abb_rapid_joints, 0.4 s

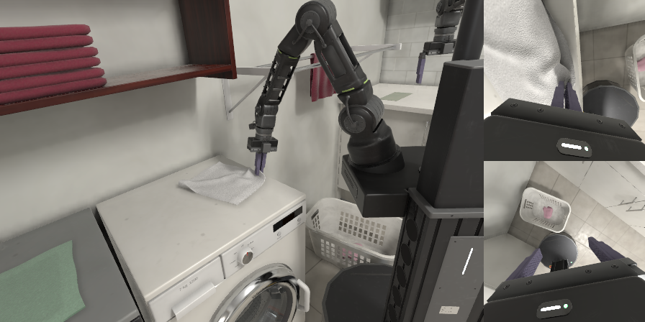R joints 91 -28 85 101 8 79 -8, 434 -197 1143, 0 0 -100, 0 -100 0, 110. L joints 55 1 -7 133 -43 28 -1, 184 539 876, -9 19 -98, 41 -89 -21, 5. Torso joints 580. Camera -745 458 1377, 89 14 -43, 11 -99 -10
T_ROB_R: MoveAbsJ [91.2,-28.3,85.0,101.1,8.4,79.2,-7.7], vmax, fine, tool0;
T_ROB_R: g_MoveTo 110.0;
T_ROB_L: MoveAbsJ [55.1,0.6,-6.7,132.6,-42.6,27.9,-1.2], vmax, fine, tool0;
T_ROB_L: g_MoveTo 5.4;
Set_torso [579.9];

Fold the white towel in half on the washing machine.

T_ROB_L: MoveAbsJ [54.8,-8.9,-8.2,131.2,-37.8,34.4,-15.4], vmax, fine, tool0;
T_ROB_L: g_MoveTo 1.0;
